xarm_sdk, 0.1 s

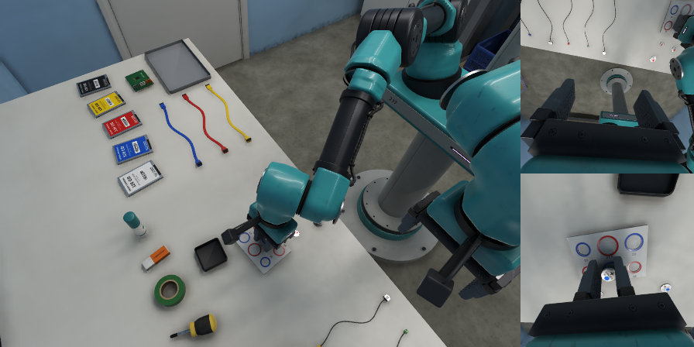R 818 54 30, 18 3 -98, 16 -99 0, 23. L 690 283 294, 0 0 -100, 0 -100 0, 94. Camera 967 275 702, -29 -47 -83, -84 54 -1
right.set_servo_cartesian([818.5, 53.9, 29.5, 179.7, -10.7, 9.5])
right.set_gripper_position(212)
left.set_servo_cartesian([690.1, 283.3, 294.3, 179.9, 0.0, 0.0])
left.set_gripper_position(850)

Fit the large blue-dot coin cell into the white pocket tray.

right.set_servo_cartesian([820.6, 51.6, 27.5, 179.7, -10.7, 9.4])
right.set_gripper_position(161)
left.set_servo_cartesian([690.1, 283.2, 294.3, 179.9, 0.0, 0.0])
